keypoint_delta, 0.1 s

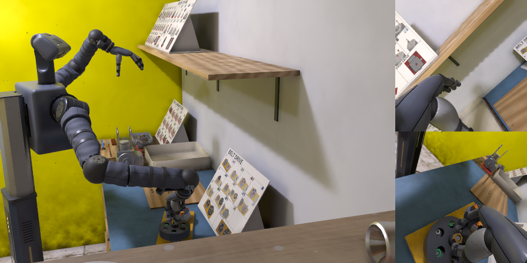R -97 729 1453, 0 100 0, -45 0 89, 23, tips 15 27 124, 24 65 125, 6 65 125, -10 40 66, -22 39 59. L -332 235 2052, 23 97 10, -96 24 -12, 96, tips 15 12 123, 21 -106 124, 4 -106 125, -13 -107 122, -28 -104 102. Camera 1609, 0 26 97, 100 1 0

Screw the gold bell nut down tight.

R501499499505500509495500491t500499500i500496500m500497500r500500500l500500500 L500500500500500501500500501
